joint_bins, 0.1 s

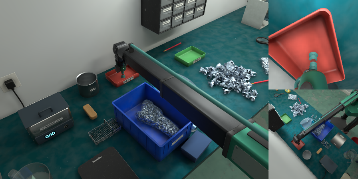R joints -38 83 293 293 0 -83 -87, 889 646 4, 0 0 -100, -82 -57 0, 0. Torso joints 579. Camera -62 425 798, 73 12 -68, 13 -99 -4

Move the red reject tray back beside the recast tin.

128 128 128 128 128 128 128 255 128
